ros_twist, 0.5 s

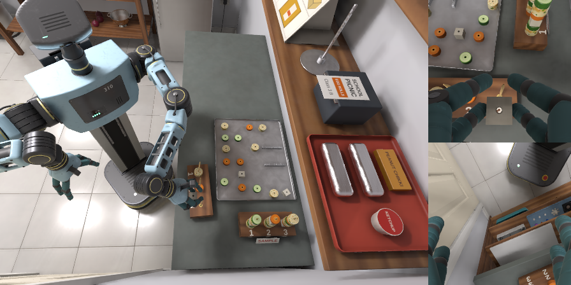R 302 -221 273, 0 0 -100, -39 92 0, 112, tips 19 -66 131, 19 66 131, -19 66 131, -19 -66 131. L 601 50 212, 38 52 -76, 81 -59 0, 14, tips 19 16 130, 19 -15 130, -19 -20 131, -19 20 131. Base. Camera 765 -105 1027, -31 38 -87, 68 73 8

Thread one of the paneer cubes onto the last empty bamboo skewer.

right_twist: {linear: {x: 0.000, y: 0.001, z: 0.000}, angular: {x: 0.00, y: 0.00, z: 0.00}}
right_gripper: {position: 0.112}
right_thumb: {thumb_x: 0.000, thumb_y: 0.000, thumb_z: 0.000}
right_index: {index_x: 0.000, index_y: 0.000, index_z: 0.000}
right_middle: {middle_x: 0.000, middle_y: 0.000, middle_z: 0.000}
right_ring: {ring_x: 0.000, ring_y: 0.000, ring_z: 0.000}
left_twist: {linear: {x: 0.031, y: 0.030, z: -0.022}, angular: {x: -0.01, y: 0.00, z: -0.03}}
left_gripper: {position: 0.015}
left_thumb: {thumb_x: 0.000, thumb_y: 0.000, thumb_z: 0.000}
left_index: {index_x: 0.000, index_y: 0.000, index_z: 0.000}
left_middle: {middle_x: 0.000, middle_y: 0.000, middle_z: 0.000}
left_ring: {ring_x: 0.000, ring_y: 0.000, ring_z: 0.000}
cmd_vel: {linear: {x: 0.000, y: 0.000}, angular: {z: 0.000}}
